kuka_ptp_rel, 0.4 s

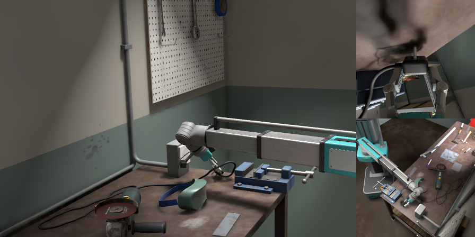R joints -36 188 185 -38 -104 -50, 767 383 49, 15 -62 -77, 97 -7 25, 39. Torso joints 499. Camera -863 996 618, 94 -27 -21, -28 -96 -4

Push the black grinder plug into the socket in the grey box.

PTP_REL {A1 -0.11, A2 -0.1, A3 -0.1, A4 -0.54, A5 0.02, A6 0.20}
GRIP(29.9)
